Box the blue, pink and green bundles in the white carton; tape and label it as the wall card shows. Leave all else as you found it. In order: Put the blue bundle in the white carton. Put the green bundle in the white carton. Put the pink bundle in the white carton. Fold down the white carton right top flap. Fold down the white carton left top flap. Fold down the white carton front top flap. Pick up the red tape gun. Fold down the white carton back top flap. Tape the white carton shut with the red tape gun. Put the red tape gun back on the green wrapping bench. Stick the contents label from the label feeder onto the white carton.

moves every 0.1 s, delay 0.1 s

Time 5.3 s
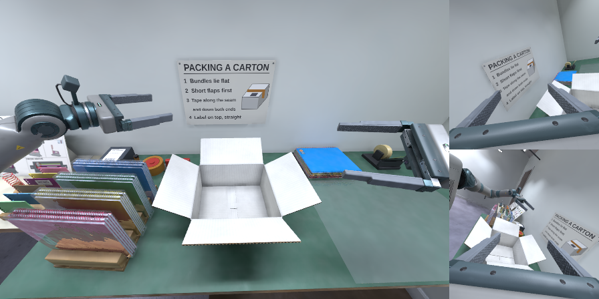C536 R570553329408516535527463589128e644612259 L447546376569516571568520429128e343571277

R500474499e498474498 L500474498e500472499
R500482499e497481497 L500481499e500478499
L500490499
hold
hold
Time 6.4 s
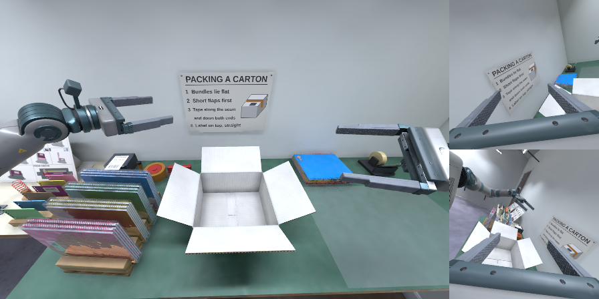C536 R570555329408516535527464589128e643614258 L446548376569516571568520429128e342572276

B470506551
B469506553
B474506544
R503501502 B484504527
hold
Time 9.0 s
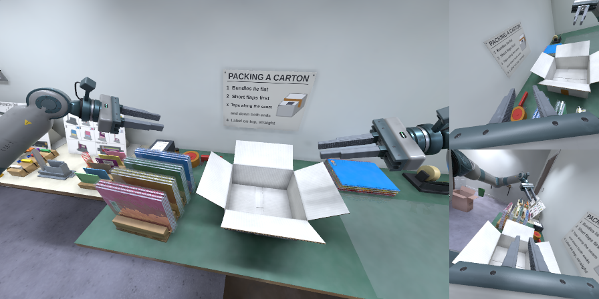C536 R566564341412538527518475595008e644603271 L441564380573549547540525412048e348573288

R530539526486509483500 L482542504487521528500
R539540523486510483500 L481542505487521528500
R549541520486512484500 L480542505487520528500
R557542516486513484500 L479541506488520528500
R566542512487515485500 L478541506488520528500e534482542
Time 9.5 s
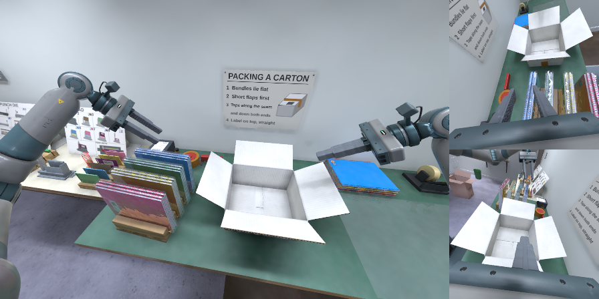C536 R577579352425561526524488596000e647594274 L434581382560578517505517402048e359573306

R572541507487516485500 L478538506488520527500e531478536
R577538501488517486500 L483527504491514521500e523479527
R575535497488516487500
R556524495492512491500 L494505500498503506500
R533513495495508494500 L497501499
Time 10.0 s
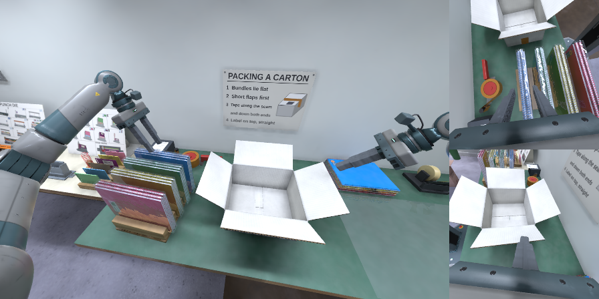C536 R603595355444578527542499591000e653589266 L427594384535593493480501402048e369566318

R514505497
hold
hold
hold
hold
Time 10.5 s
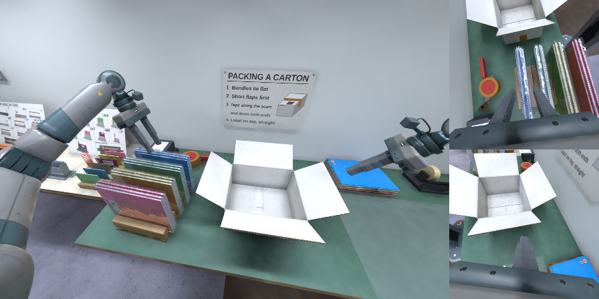C536 R612598355450582527548500588000e655587264 L426594384534594493479500402048e369566319

hold
R499498498 L500498498
L500498497
R499498498
hold
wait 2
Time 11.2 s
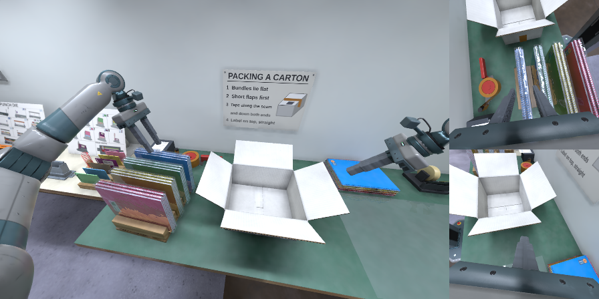C536 R612598355450582527548500588000e655587264 L426594384534594493479500402048e369566319

L505510498e499499499
L510521496e498501498
Re497503504 L514531495e498506497
L515536495
L514538496
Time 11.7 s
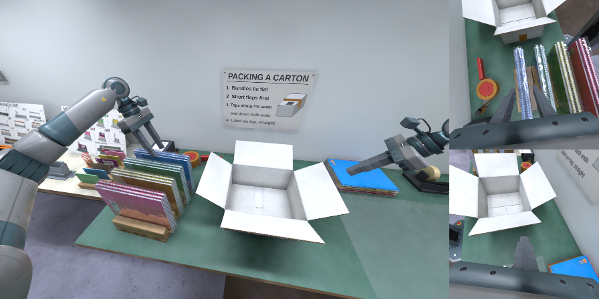C536 R612598355450582527548500588000e655587264 L429600383533594493479500402048e368566318

L513537496
L510526497
L506515497
hold
L501501498500500500460
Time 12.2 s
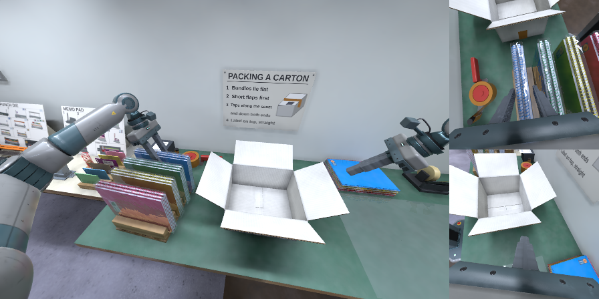C536 R612598355450582527548500588000e654588264 L433611382534594493479500402048e368571317

L500500499500500500460
L500500499500500500466
hold
L499497498
L499484498
L499468498
L500448498
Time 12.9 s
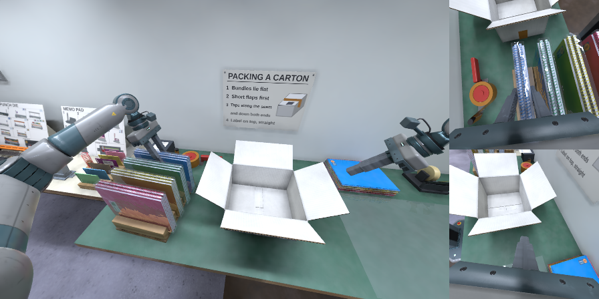C536 R612598354450582527548500588000e654588264 L434611382534594493479500402034e368572317

L500432498e507466512
L500421497e506454511
Re499500503 L500418498e505441509
L500416499e507436508
L500418499e508436505
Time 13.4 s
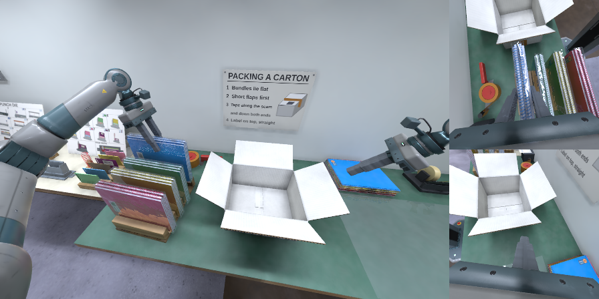C536 R612598354450582527548500588000e655588263 L434589382533594492479499402034e370559320

L500418499e510435502
L501420498e512436500
L509428496503500500500e513444499
L520439492504500499500
L538459486507499499500
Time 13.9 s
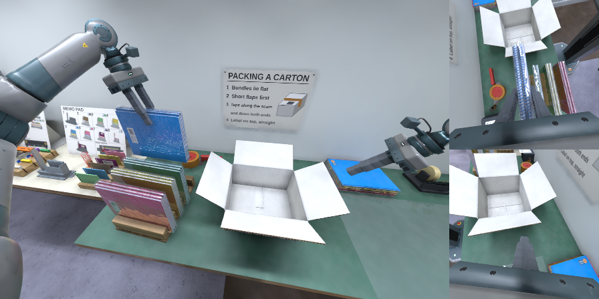C536 R612598354450582527548500588000e655587263 L434560382534594492479499402034e373535321

L554476482508499498500
L565488479509499498500
L570494476509499498500
L572496475509500498500e517493511
L573498475510500498500e520493513
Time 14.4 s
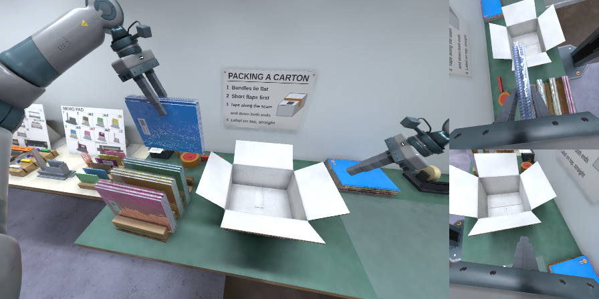C536 R612598354450582527548500588000e655587264 L453551376535594502481509402034e376528322

L573498475510500497500e524491515
L573499475510499498500e530495519
L573499475510499497500
L573499476510499498500
L574499476510500497500
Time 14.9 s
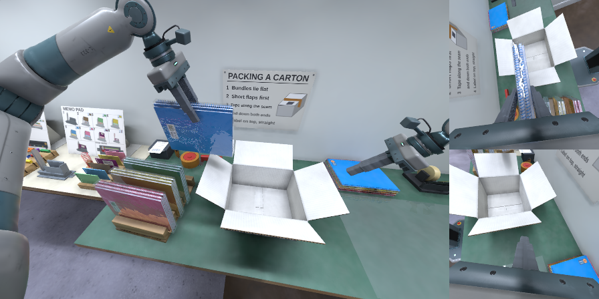C536 R612598354450582527548500588000e654587264 L481552368537592515483522404034e385526328

L573500476510500497500
L573500476510500497500
L572501476510499498500e555484518
L571503477510499498500e558484516
L568508477511499498500e559488515
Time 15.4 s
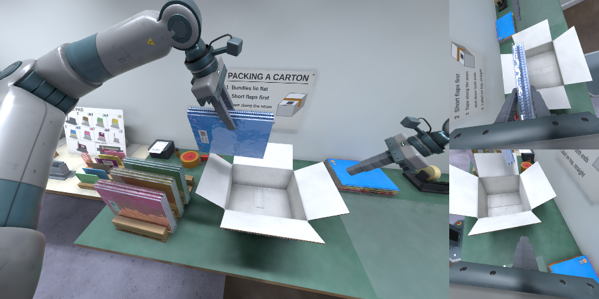C536 R612598354450582527548500588000e654587264 L509553360539588526485535407034e403521336

L561519478511500498500e554496514
L554532478511500498500e550505514
L547544479511500498500e547514514
L540548481510499498500e545518513
L528537485508500498500e534515509
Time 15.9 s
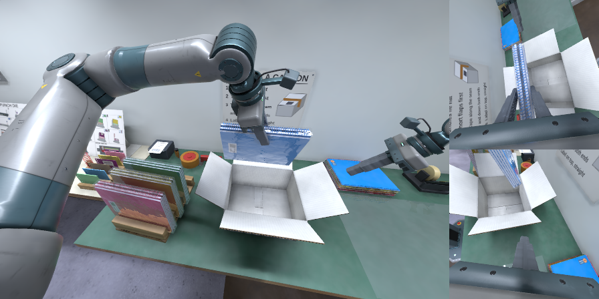C536 R611599354450582527548500588000e654587264 L533563353540583539487547413034e423519341

Le520510505
L505506495
hold
hold
hold
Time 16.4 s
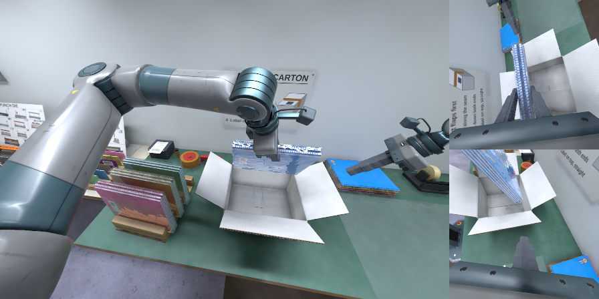C536 R611599354450582527548500588000e654587264 L540573349541580543487552415034e431523344

hold
hold
L498495499
L497495499
hold
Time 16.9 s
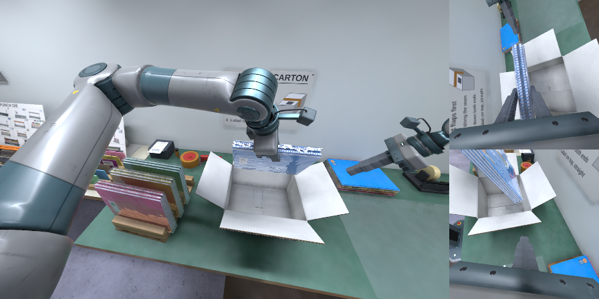C536 R611599354450582527548500588000e654587264 L540574349541580543487552415034e431524344

hold
hold
L498519500504499499500
L499542502506499499500
L499564503507500499500e507544510
L499572504507500499500e507550510
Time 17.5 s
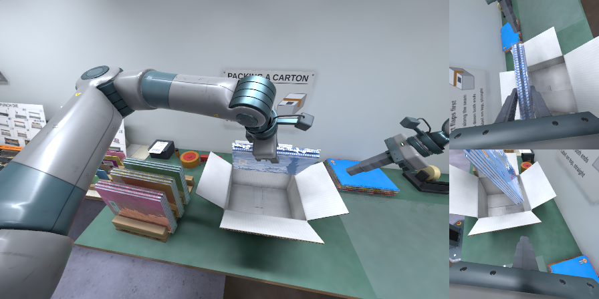C536 R611598354450582527548500588000e654587264 L540578350541579545488554417034e431527345

L499572503507500500500e508553509
L498569502506500500500e506553507
Re499500502 L498561501506500500500e506547504
L498551501505500499500e505541502
Re499501502 L499541502505500499500e504534501
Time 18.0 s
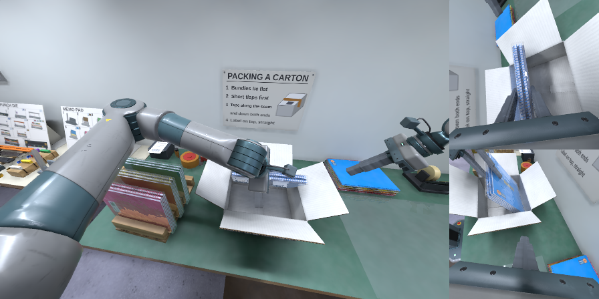C536 R611599354450582527548500588000e654587263 L541606352542575551489560421034e433546348

Re499500503 L499533502505500500500e504528500
L499521501504500500500e504517500
L498512500503500500540
L499503500501500500540
L498499499500500500540
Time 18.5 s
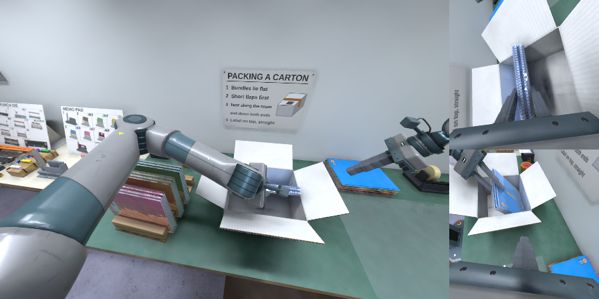C536 R611598354450582527548500588000e654587263 L541619353543573554489563423035e435556348

L498500499498500501513
L498499500496500501540
L498504498490500502540
L497508495484500503518
L497512492479500503500
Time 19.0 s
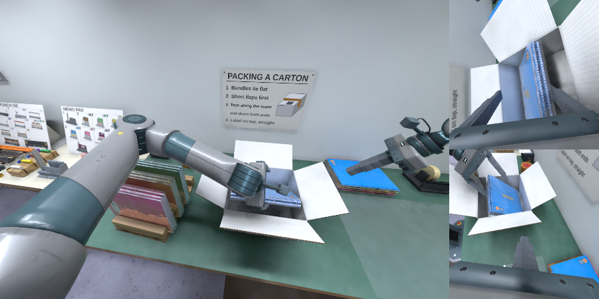C536 R611599355450582527548500588000e654587264 L541620354542575552489561422121e434556348

L497514490477500503500
L497516489476500504500
L497517489475500504500
L498518489475500503500
L498519490476500503500
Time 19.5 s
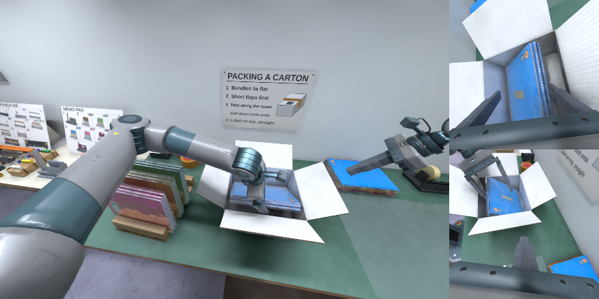C536 R611598355450582527548500588000e654587264 L540626351538588529486536408128e432556348

L498517490478500502500e501512499
Re498502503 L498514492481500502500e502510500
L498509492486500502500
L498504493
L498493494
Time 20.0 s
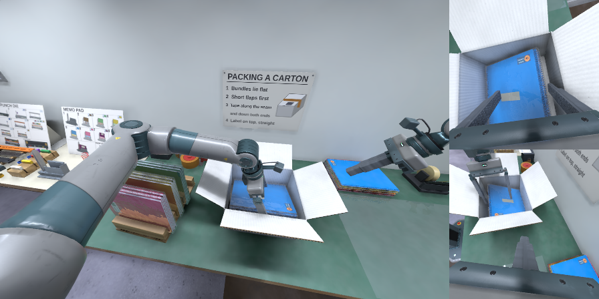C536 R611599354450582527548500588000e654588264 L540633348535594504486509401128e432560348

L498483495498500500500
L499482496
hold
L499493497
hold
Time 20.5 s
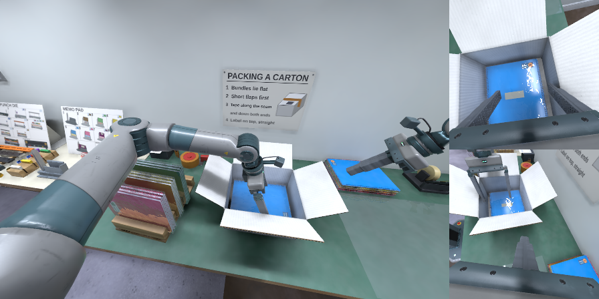C536 R611598354450582527548500588000e654587264 L540629346535594500486506401128e431558348

hold
hold
hold
hold
L495477495
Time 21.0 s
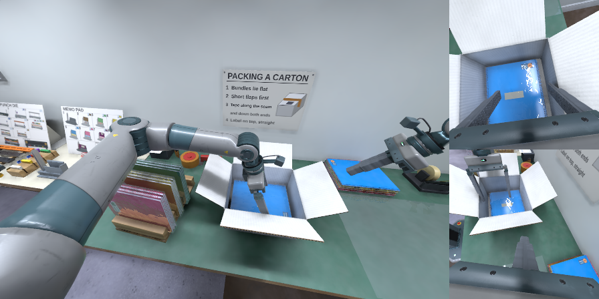C536 R611598355450582527548500588000e654587264 L540628346535594500486505401128e431558348

L490457492500500500460
L480442492500500500460
L470443493500500500460
L457451500500501500460
L446461506e449478489
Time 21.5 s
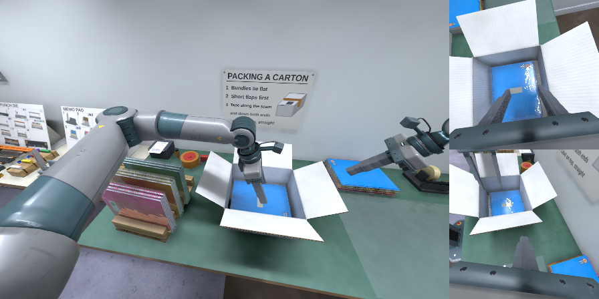C536 R611598354449582527548500588000e654587264 L534613344535594500486505401060e427550348

L437469511499501501500
L432472514499501501500
L430475514498501500500
L429477515498502500500
L429480515
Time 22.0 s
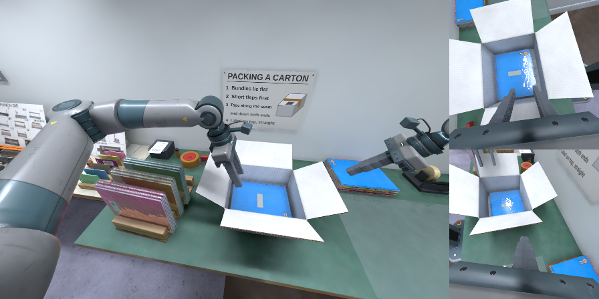C536 R612599355449582527548500588000e654588264 L510601349535594499485504401048e405543342

L428482515499502501500e443497471
L427484515e446497469
L427486515499501501500e447500467
L427487516499501501500e452501467
L426489516
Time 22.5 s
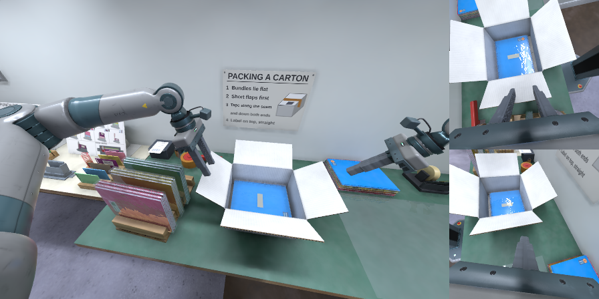C536 R612598355450582527548500588000e654587264 L483595355535594497483503402048e382543330

L426489516499501501500
L426489516499501501500
L426489515499502500500
L427491516499502500500
L427495516e473503471
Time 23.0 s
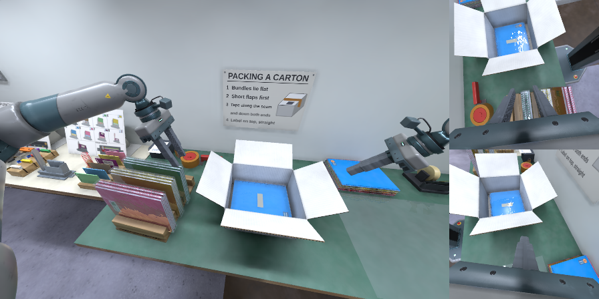C536 R612598355450582527548500588000e654587264 L456591361534594495481502402048e366544316

L427500516499501501500e477503474
L428507515499501501500e479504475
L432512514
L449512510
hold
